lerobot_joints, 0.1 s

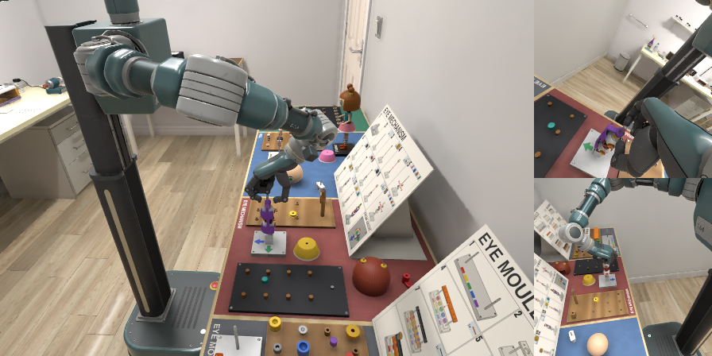R joints 93 38 -121 92 119 -94 -131, 404 -194 128, -9 -14 -99, -100 0 9, 15, tips 17 26 106, 17 68 108, 6 43 73, -10 40 63, -22 40 57. Torso joints 749. Base. Camera 473 -872 615, -8 85 -52, 100 8 -4
{"j1.pos": 93.0, "j2.pos": 38.1, "j3.pos": -120.6, "j4.pos": 92.4, "j5.pos": 119.2, "j6.pos": -94.2, "j7.pos": -130.5, "grip.pos": 15, "thumb_x.pos": 17.4, "thumb_y.pos": 26.0, "thumb_z.pos": 106.4, "index_x.pos": 17.2, "index_y.pos": 68.0, "index_z.pos": 107.9, "middle_x.pos": 6.2, "middle_y.pos": 43.1, "middle_z.pos": 72.5, "ring_x.pos": -9.9, "ring_y.pos": 40.2, "ring_z.pos": 63.1, "little_x.pos": -21.5, "little_y.pos": 39.5, "little_z.pos": 57.3, "t1.pos": 748.8, "forward.pos": 0.0, "left.pos": 0.0, "turn_left.pos": 0.0}

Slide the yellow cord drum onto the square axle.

{"j1.pos": 92.5, "j2.pos": 34.3, "j3.pos": -119.9, "j4.pos": 92.1, "j5.pos": 118.7, "j6.pos": -94.4, "j7.pos": -130.7, "grip.pos": 17, "thumb_x.pos": 17.4, "thumb_y.pos": 25.0, "thumb_z.pos": 106.8, "index_x.pos": 17.2, "index_y.pos": 69.6, "index_z.pos": 108.2, "middle_x.pos": 5.8, "middle_y.pos": 43.3, "middle_z.pos": 73.6, "ring_x.pos": -10.0, "ring_y.pos": 40.1, "ring_z.pos": 65.9, "little_x.pos": -21.5, "little_y.pos": 39.5, "little_z.pos": 58.9, "t1.pos": 748.5, "forward.pos": 0.0, "left.pos": 0.0, "turn_left.pos": 0.0}
